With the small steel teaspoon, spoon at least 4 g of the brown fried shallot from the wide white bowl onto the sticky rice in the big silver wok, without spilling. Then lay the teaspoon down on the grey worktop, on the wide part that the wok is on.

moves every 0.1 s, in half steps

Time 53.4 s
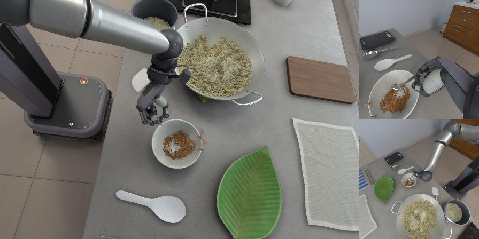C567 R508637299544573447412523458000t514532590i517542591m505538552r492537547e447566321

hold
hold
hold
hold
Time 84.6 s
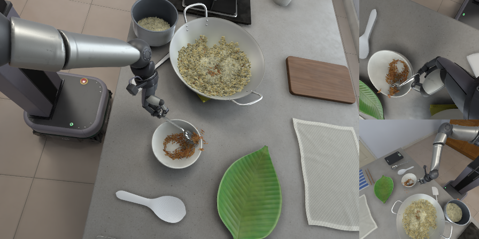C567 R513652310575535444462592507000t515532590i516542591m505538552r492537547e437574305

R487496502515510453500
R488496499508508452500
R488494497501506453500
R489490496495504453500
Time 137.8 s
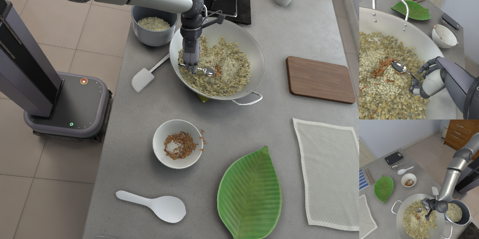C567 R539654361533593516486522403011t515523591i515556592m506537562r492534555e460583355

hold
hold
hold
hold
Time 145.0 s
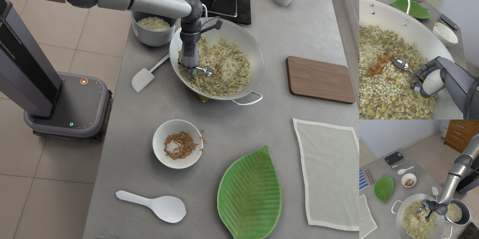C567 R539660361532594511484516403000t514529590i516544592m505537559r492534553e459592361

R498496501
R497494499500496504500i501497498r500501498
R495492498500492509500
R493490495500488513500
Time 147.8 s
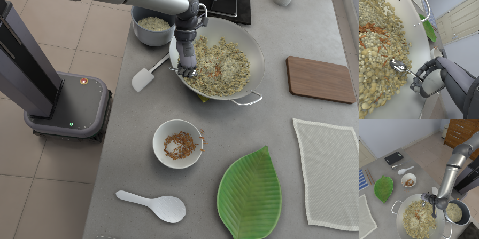C567 R526653351485599494535500406000t515528591i516543592m505537557r492535551e459579351

hold
hold
hold
hold
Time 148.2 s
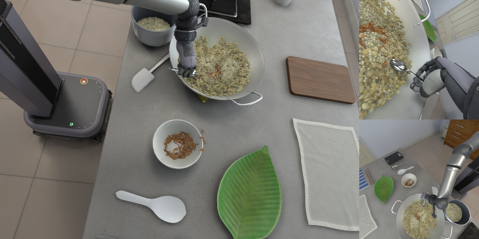C567 R526653351485599494535500406000t516528591i516543592m505537557r492535551e459579351

hold
hold
hold
hold
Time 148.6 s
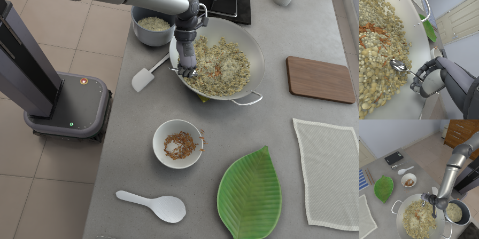C567 R526653351485599494535500406000t516528591i516543592m505537557r492535551e459579351

hold
hold
hold
hold
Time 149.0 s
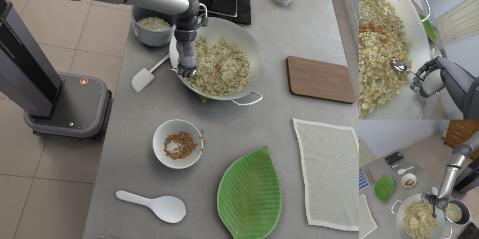C567 R526653351485599494535500406000t516528591i516543592m505537557r492535551e459579351

hold
hold
hold
hold
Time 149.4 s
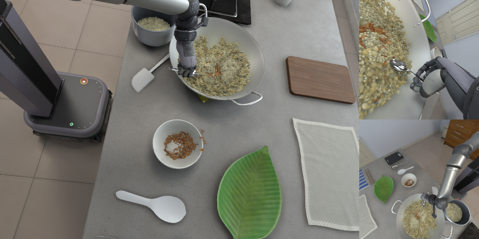C567 R526653351485599494535500406000t516528591i516543592m505537557r492535551e459579351

hold
hold
hold
hold
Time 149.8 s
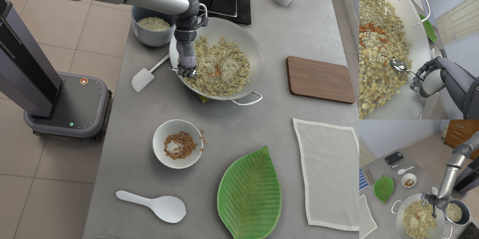C567 R526653351485599494535500406000t516528591i516543592m505537557r492535551e459579351

hold
hold
hold
hold
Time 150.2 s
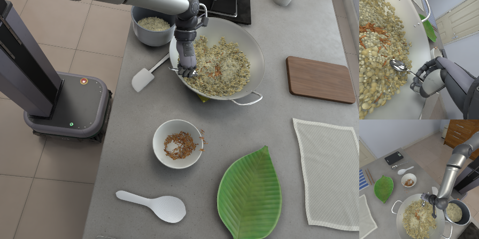C567 R526653351485599494535500406000t516528591i516543592m505537557r492535551e459579351

hold
hold
hold
hold
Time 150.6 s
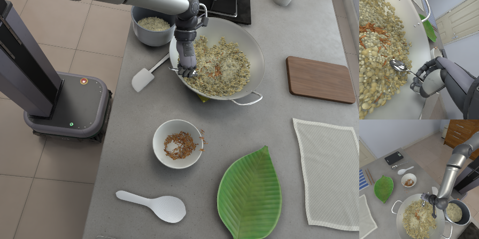C567 R526653351485599494535500406000t516528591i516543592m505537557r492535551e459579351

hold
hold
hold
hold
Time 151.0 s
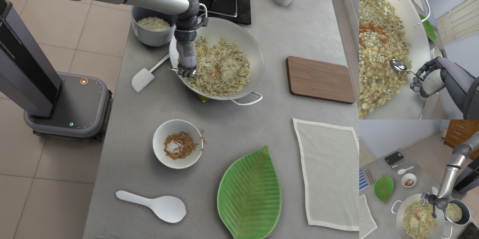C567 R526653351485599494535500406000t516528591i516543592m505537557r492535551e459579351

hold
hold
hold
hold
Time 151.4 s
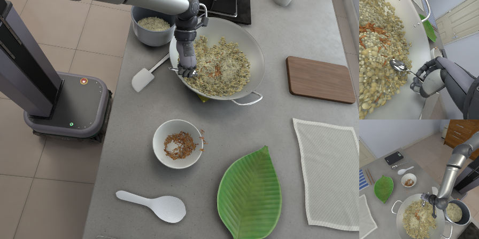C567 R526653351485599494535500406000t516528591i516543592m505537557r492535551e459579351

hold
hold
hold
hold
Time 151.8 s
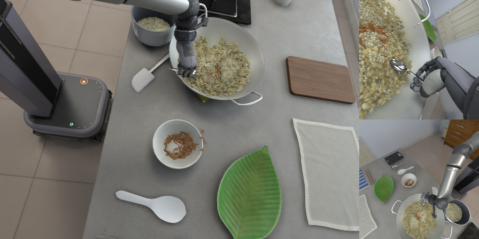C567 R526653351485599494535500406000t516528591i516543592m505537557r492535551e459579351

Rt499503499
hold
hold
hold
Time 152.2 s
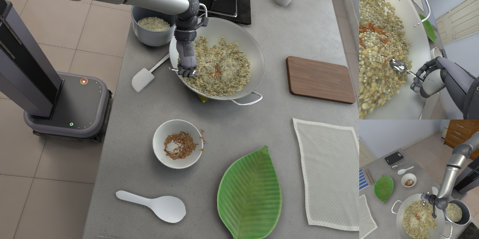C567 R526653351485599494535500406000t515528591i516543592m505537557r492535551e459579351

hold
hold
hold
hold
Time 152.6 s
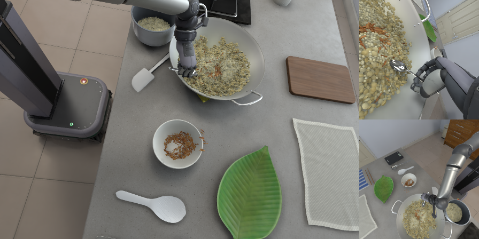C567 R526653351485599494535500406000t515528591i516543592m505537557r492535551e459579351

hold
hold
hold
hold
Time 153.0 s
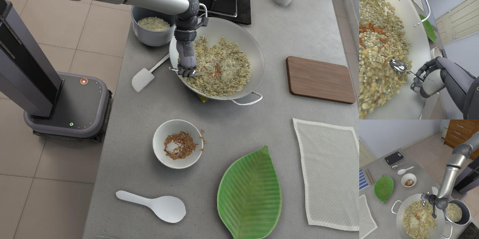C567 R526653351485599494535500406000t515528591i516543592m505537557r492535551e459579351

hold
hold
hold
hold
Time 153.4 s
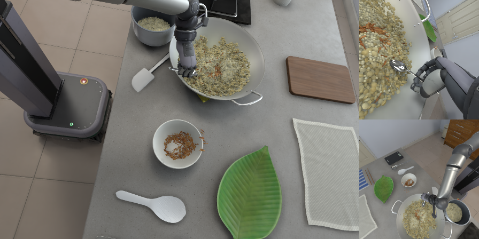C567 R526653351485599494535500406000t515528591i516543592m505537557r492535551e459579351

hold
hold
hold
hold
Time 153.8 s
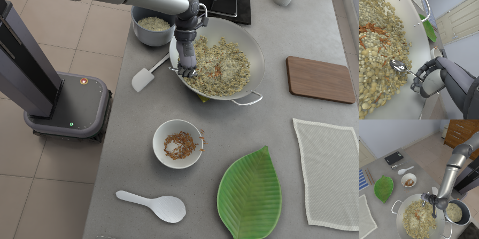C567 R526653351485599494535500406000t515528591i516543592m505537557r492535551e459579351

hold
hold
hold
hold
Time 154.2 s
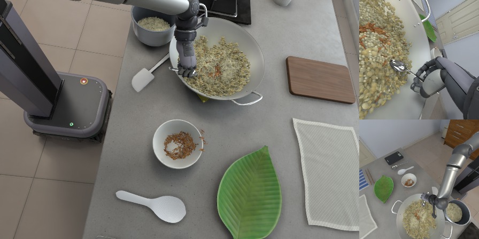C567 R526653351485599494535500406000t515528591i516543592m505537557r492535551e459579351

hold
hold
hold
hold
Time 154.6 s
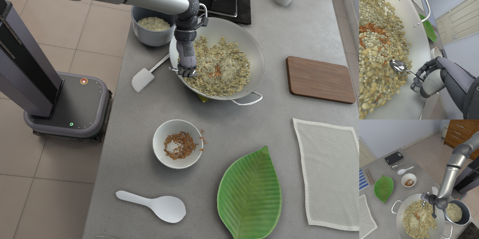C567 R526653351485599494535500406000t515528591i516543592m505537557r492535551e459579351

hold
hold
hold
hold
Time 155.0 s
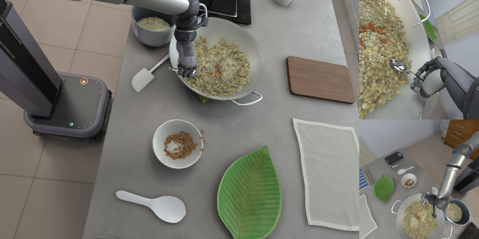C567 R526653351485599494535500406000t515528591i516543592m505537557r492535551e459579351

hold
Rt501503499
hold
hold
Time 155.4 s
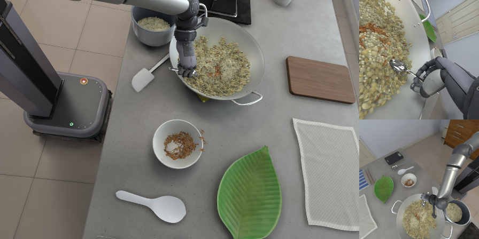C567 R526653351485599494535500406000t515528591i516543592m505537557r492535551e459579351

hold
hold
R496498500
R495500498
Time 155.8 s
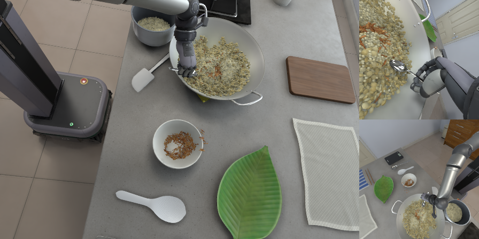C567 R526653351485599494535500406000t515528591i516543592m505537557r492535551e459579351

hold
hold
hold
hold
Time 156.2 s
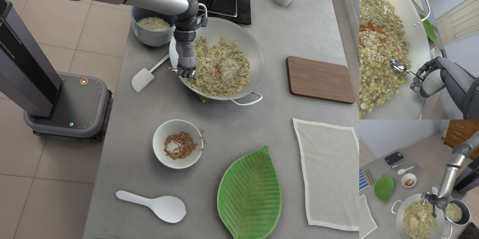C567 R526653351485599494535500406000t515528591i516543592m505537557r492535551e459578351

hold
hold
hold
hold
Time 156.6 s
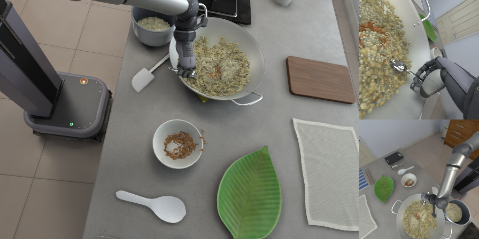C567 R526653351485599494535500406000t515528591i516543592m505537557r492535551e459578351

Ri500498499
Rt500501500i500499500
Rt500499500i500501500
Rt500498500i500502500
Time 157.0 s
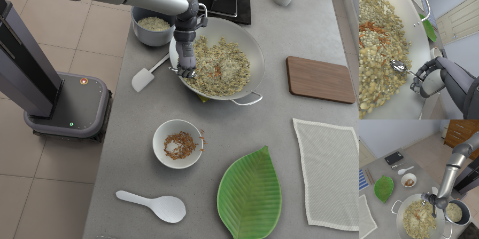C567 R526653351485599494535500406000t515528591i516544592m505537557r492535551e459578351

Rt500496500i500503500
Rt500495500i500504500
Rt500492501i499511500m500500502r500500502
Rt499497500i498510500m500500504r500499503
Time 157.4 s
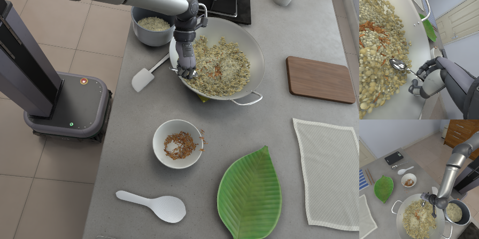C567 R526653351485599494535500406011t515521591i516552592m505537558r492535552e459578351

Rm500500504r500499504
Rm500500503
Rm500500502
hold
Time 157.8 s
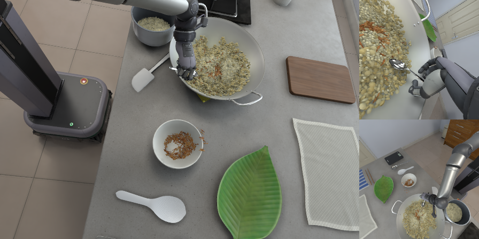C567 R526653351485599494535500406013t514522591i514557592m505537562r492534555e459578351

hold
hold
R498488501
R499478503
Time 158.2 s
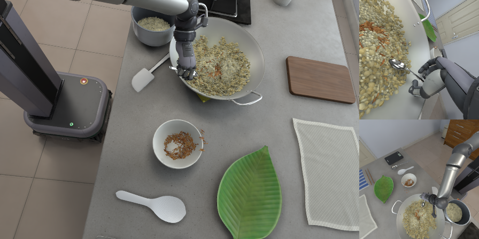C567 R526653351485599494535500406013t514522591i514557592m505537562r492534555e459578351

R501462502
R502454504
R501454502505506497500e495470498
R496460502508514494500
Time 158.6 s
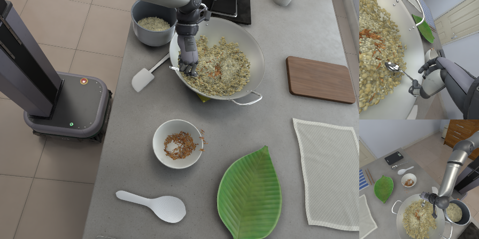C567 R527646351486599496534501406013t514522591i514557592m505537562r492534555e458575350

R493470499515526490500
R488480499518534487500
R486486498522540485500
R485488496522540485500
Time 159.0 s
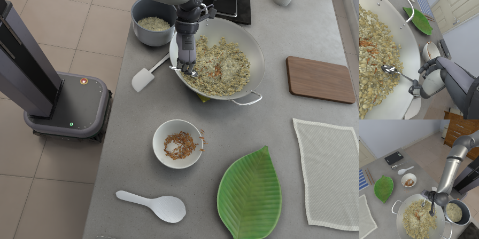C567 R526643351492599506519508402013t514522591i514557592m505537562r492534555e457571347

R486488498523542484500
R486490498524540486500
R486488498523540484500
R486488498523540484500
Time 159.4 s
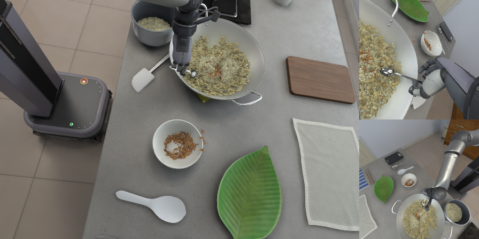C567 R524642351505598521495522402013t514522591i514557592m505537562r492534555e456568342

R484490499523542484500
R484490499523542484500
R486490498524542486500
R486488498524540486500
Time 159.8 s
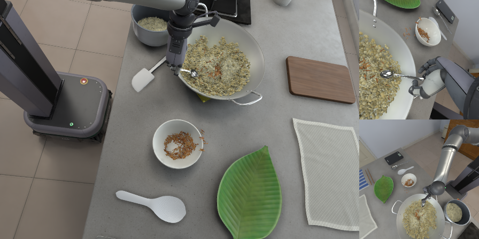C567 R522640351518594530478534409013t514522591i514557592m505537562r492534555e453565335

R486488498523540484500
R486488498522540485500
R486488498522542485500
R487490500523542484500
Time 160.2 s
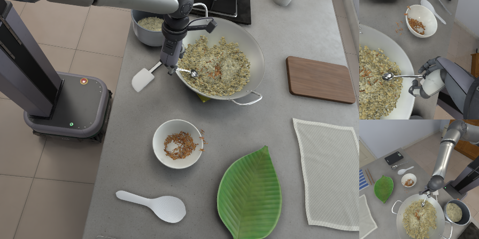C567 R521638350535586536460549423013t514522591i514557592m505537562r492534555e450562329

R487490500523540484500
R485490501523540484500
R484490499524540486500
R484488499524540486500
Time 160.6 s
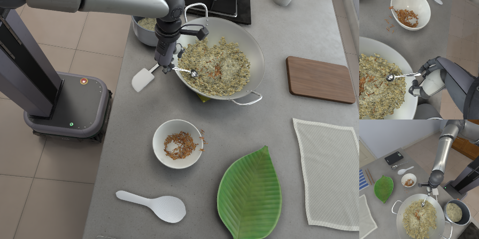C567 R519637350549578538450561438013t514522591i514557592m505537562r492534555e446560323

R486490498524540486500
R487488500522542485500
R487490500522542485500e472482476
R487492500522540485500e473482477
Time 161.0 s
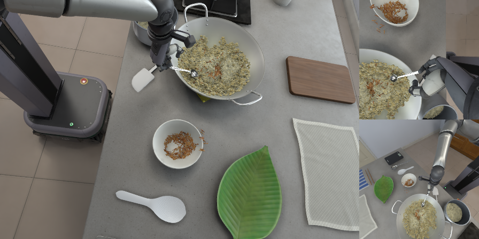C567 R518635349565568534443573462013t514522591i514557592m505537562r492534555e441558317

R480506496520534486500
R471524492515528490500
R464542491510518493500
R464548491
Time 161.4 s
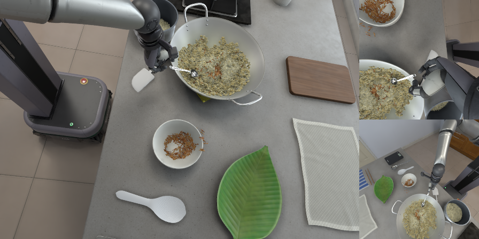C567 R514639348574561529443579477013t514522591i514557592m505537562r492534555e438557314

R472538494
hold
hold
hold
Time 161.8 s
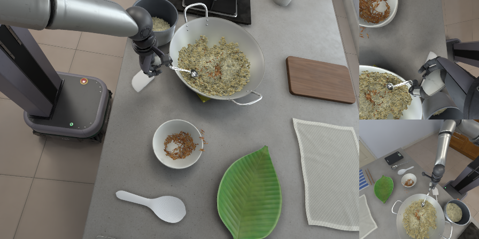C567 R511643347574561528443580478013t514522591i514557592m505537562r492534555e437557312

hold
hold
hold
R501500502
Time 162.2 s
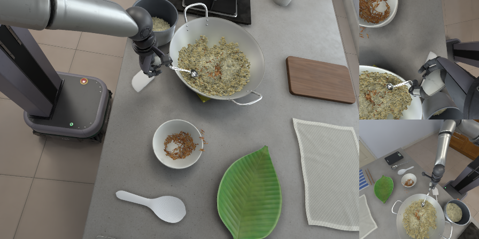C567 R511643347574561529443579478013t514522591i514557592m505537562r492534555e437557312

hold
hold
hold
R499498503
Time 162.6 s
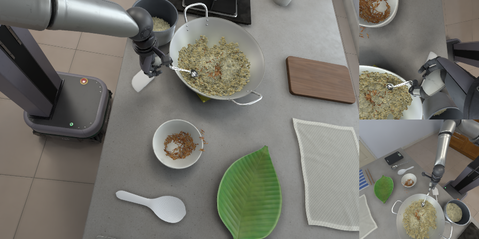C567 R511643347574561529443579478013t514522591i514557592m505537562r492534555e437558312

hold
hold
hold
hold
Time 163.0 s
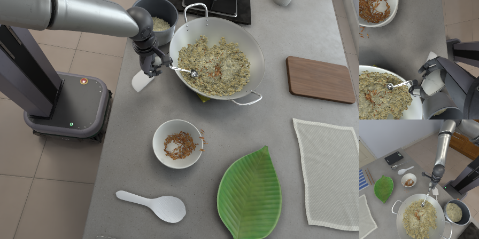C567 R511643347574561529443579478013t514522591i514557592m505537562r492534555e437558313

hold
R503498505504504503500t500501499i500498499
R506498508507508505500t500503499i500497499m500500499r500500499
R510500511511514508500t500502499i500498499m501500500r500500501
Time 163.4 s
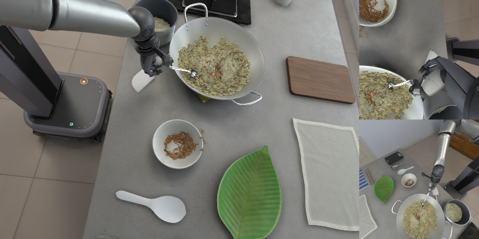C567 R512643347574561528442579481010t514523590i514555591m505537562r492534555e438558313

R511502513512518512500t500502499i500498499m500500498r500500499
R513502514512520512500t500500501i500501500m500500501r500500501
R516502514512518512500i500501501
R515508513509512509500
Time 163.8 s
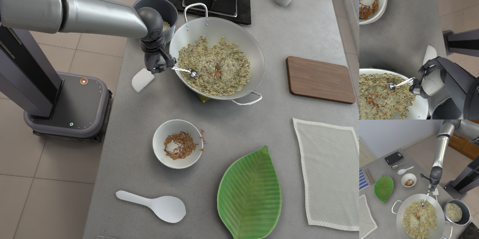C567 R514643349573564525435576493010t514524591i515556592m505536562r492534556e440561314

R517512512507508505500
R515514508
R515512508
hold
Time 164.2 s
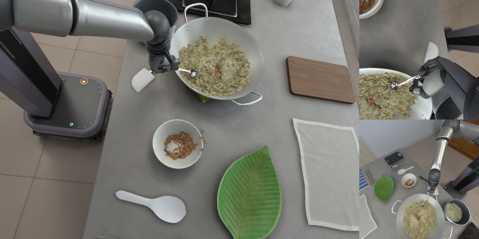C567 R517646350572565525434575496010t514524591i515556592m505537562r492534556e442563315

hold
hold
hold
hold
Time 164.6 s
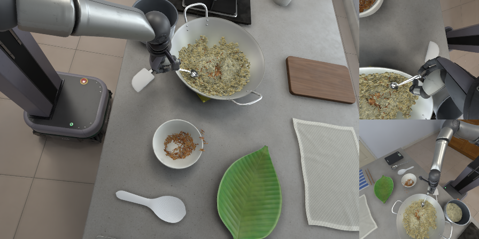C567 R517646350572565525434575496010t514524591i515556592m505537562r492534556e443564316

hold
hold
hold
hold
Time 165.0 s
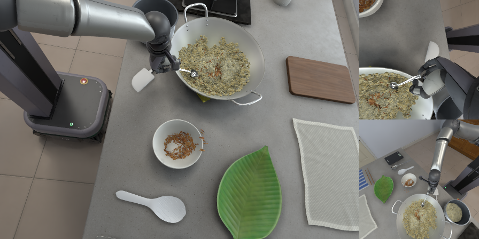C567 R517646350572565525434575496010t514524591i515556592m505537562r492534556e443564316

Re498512492
Re495526480
Re492542470
Re492556466
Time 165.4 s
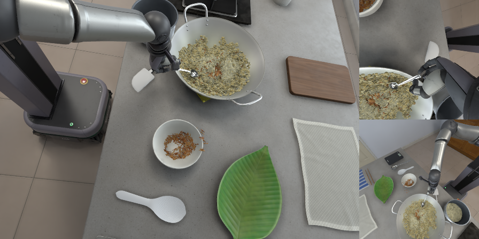C567 R517646351572565525434575496010t514524591i515556592m505537562r492534556e442567313

Re490560467
Re490562469
Re493560477
Re494548483
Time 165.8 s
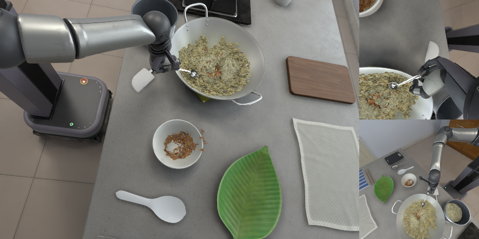C567 R517646351572565525434575496010t514524591i515556592m505537562r492534556e441577308

R500498500
hold
hold
hold
